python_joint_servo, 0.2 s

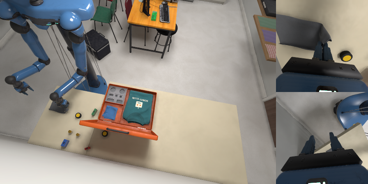R joints 17 0 111 0 -112 -77, 413 -318 139, 0 0 -100, -87 50 0, 50. L joints -24 10 87 1 -97 25, 460 41 69, -1 -1 -100, 0 100 -1, 8. Torso joints 779. Base. Camera 793 766 1377, -43 -3 -90, -18 98 5
right.servo_j([0.295, 0.007, 1.941, -0.005, -1.947, -1.346])
right.gripper.move(0.050)
left.servo_j([-0.424, 0.172, 1.519, 0.011, -1.691, 0.429])
left.gripper.move(0.008)
torso.move(0.779)
base.move(0.000, 0.000, 0.000)

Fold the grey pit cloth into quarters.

left.servo_j([-0.484, 0.206, 1.506, -0.015, -1.722, 0.485])
left.gripper.move(0.007)
